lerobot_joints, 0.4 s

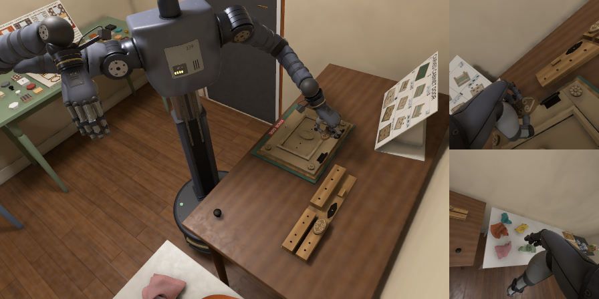R joints -5 110 43 126 102 -81 48, 401 -300 563, 0 0 -100, 100 0 0, 96, tips 15 -12 123, 21 106 124, 4 106 125, -13 107 122, -28 104 102. L joints -31 44 15 117 20 -61 45, 374 463 115, 0 0 -100, -87 -49 0, 20, tips 17 -23 106, 17 -70 108, 7 -45 63, -10 -42 56, -22 -41 51. Torso joints 879. Base. Camera 1104 -182 1052, -66 18 -72, 38 92 -11
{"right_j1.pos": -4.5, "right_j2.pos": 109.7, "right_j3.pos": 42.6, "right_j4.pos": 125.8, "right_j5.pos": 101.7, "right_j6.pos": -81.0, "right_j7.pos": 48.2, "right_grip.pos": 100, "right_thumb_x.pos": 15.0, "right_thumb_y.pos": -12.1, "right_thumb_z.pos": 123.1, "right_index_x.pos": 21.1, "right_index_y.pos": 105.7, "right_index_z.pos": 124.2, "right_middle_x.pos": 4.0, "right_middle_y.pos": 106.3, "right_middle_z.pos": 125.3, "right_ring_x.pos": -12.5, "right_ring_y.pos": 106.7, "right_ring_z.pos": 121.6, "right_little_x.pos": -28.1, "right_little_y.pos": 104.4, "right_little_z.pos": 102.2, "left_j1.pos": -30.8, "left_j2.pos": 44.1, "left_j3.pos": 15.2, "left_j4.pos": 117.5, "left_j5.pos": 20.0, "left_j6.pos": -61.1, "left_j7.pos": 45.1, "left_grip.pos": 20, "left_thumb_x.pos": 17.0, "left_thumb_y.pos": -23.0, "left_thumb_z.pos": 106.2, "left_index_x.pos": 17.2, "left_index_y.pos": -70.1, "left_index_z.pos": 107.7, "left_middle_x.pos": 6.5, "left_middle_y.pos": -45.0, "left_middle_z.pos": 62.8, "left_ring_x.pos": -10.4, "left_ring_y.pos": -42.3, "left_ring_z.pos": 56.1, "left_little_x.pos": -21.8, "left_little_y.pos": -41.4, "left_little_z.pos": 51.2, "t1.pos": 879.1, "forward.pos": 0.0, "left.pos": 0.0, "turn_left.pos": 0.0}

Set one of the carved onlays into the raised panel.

{"right_j1.pos": -4.5, "right_j2.pos": 109.7, "right_j3.pos": 42.6, "right_j4.pos": 125.7, "right_j5.pos": 101.7, "right_j6.pos": -81.0, "right_j7.pos": 48.1, "right_grip.pos": 100, "right_thumb_x.pos": 14.9, "right_thumb_y.pos": -12.0, "right_thumb_z.pos": 123.1, "right_index_x.pos": 21.1, "right_index_y.pos": 105.6, "right_index_z.pos": 124.3, "right_middle_x.pos": 3.9, "right_middle_y.pos": 106.3, "right_middle_z.pos": 125.3, "right_ring_x.pos": -12.6, "right_ring_y.pos": 106.7, "right_ring_z.pos": 121.6, "right_little_x.pos": -28.2, "right_little_y.pos": 104.3, "right_little_z.pos": 102.2, "left_j1.pos": -50.3, "left_j2.pos": 38.8, "left_j3.pos": 25.4, "left_j4.pos": 117.2, "left_j5.pos": 21.1, "left_j6.pos": -45.5, "left_j7.pos": 41.2, "left_grip.pos": 5, "left_thumb_x.pos": 17.6, "left_thumb_y.pos": -32.0, "left_thumb_z.pos": 103.5, "left_index_x.pos": 18.8, "left_index_y.pos": -60.2, "left_index_z.pos": 103.8, "left_middle_x.pos": 6.6, "left_middle_y.pos": -45.0, "left_middle_z.pos": 62.7, "left_ring_x.pos": -10.6, "left_ring_y.pos": -42.5, "left_ring_z.pos": 55.8, "left_little_x.pos": -21.1, "left_little_y.pos": -40.5, "left_little_z.pos": 51.9, "t1.pos": 878.1, "forward.pos": 0.0, "left.pos": 0.0, "turn_left.pos": 0.0}
